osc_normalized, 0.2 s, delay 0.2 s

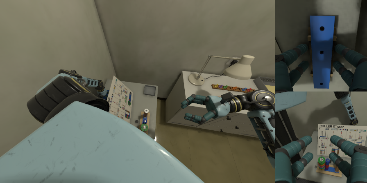R 337 -25 474, -62 71 -34, 75 66 0, 32, tips 19 -24 131, 19 24 131, -19 24 131, -19 -24 131. L 242 577 22, 0 -1 -100, -43 90 -1, 48, tips 19 32 131, 19 -32 131, -19 -32 131, -19 32 131. Base. Head 39 58. Camera 107 46 836, 41 34 -85, 63 -77 0

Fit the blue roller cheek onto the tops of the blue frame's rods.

[0.000, 0.000, 0.000, 0.000, 0.000, 0.000, 0.42, 0.000, 0.000, 0.000, 0.000, 0.000, 0.000, 0.000, 0.000, 0.000, 0.000, 0.000, 0.000, 0.000, 0.000, 0.000, 0.000, 0.000, 0.000, 0.54, 0.000, -0.033, 0.000, 0.000, 0.025, 0.006, 0.000, 0.026, 0.006, 0.000, -0.026, 0.006, 0.000, 0.000, 0.000, 0.000, 0.000]
